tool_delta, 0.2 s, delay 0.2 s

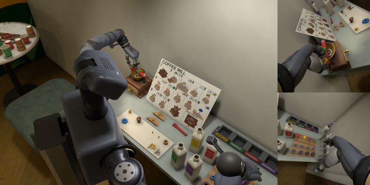R 337 799 385, 0 100 0, 91 0 41, 96, tips 15 -12 123, 21 106 124, 4 106 125, -13 107 122, -28 104 102. L -58 970 1264, 0 100 0, -83 0 57, 19, tips 15 -29 124, 24 -63 126, 6 -64 125, -10 -43 56, -22 -42 51. Base. Camera 1939, -1 70 72, 100 1 0

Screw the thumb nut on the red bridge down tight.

R500500500 L501500500500500439506t500502499i500496500m500497500r500500500l500500500 B500500500
